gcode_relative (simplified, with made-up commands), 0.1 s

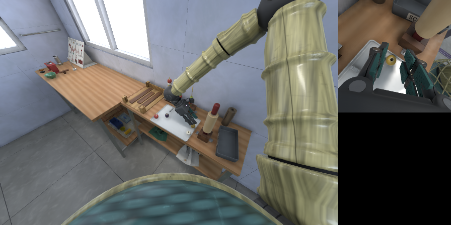R 591 -208 82, -24 -59 -77, -93 37 1, 37. Head -6 46. Camera 130 -8 642, 69 -7 -72, -10 -99 0

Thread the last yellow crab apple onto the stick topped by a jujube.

G91 G1 X-0.1 Y-1.1 Z-3.1
